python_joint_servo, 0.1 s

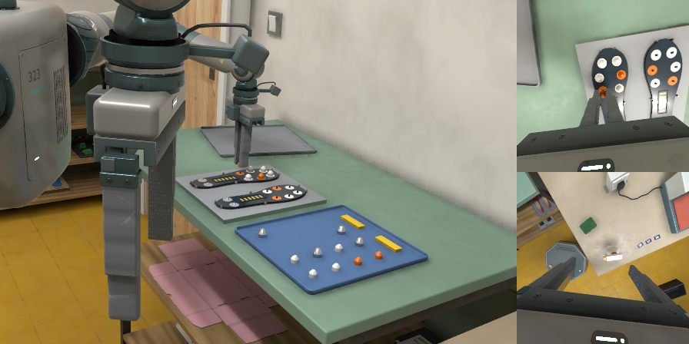R joints 4 125 3 122 -56 78 -152, 394 -455 321, 0 0 -100, 0 -100 0, 128. L joints 65 91 -77 112 -94 79 -123, 416 576 53, -1 0 -100, 57 -82 0, 15. Torso joints 721. Base. Camera 503 -920 595, -2 93 -36, 100 5 7
right.servo_j([0.067, 2.179, 0.052, 2.137, -0.984, 1.355, -2.646])
right.gripper.move(0.128)
left.servo_j([1.139, 1.582, -1.352, 1.956, -1.647, 1.375, -2.152])
left.gripper.move(0.015)
torso.move(0.721)
base.move(0.000, 0.000, 0.000)

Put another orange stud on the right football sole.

right.servo_j([0.069, 2.179, 0.051, 2.138, -0.984, 1.355, -2.646])
left.servo_j([1.132, 1.579, -1.358, 1.953, -1.653, 1.364, -2.151])
left.gripper.move(0.000)
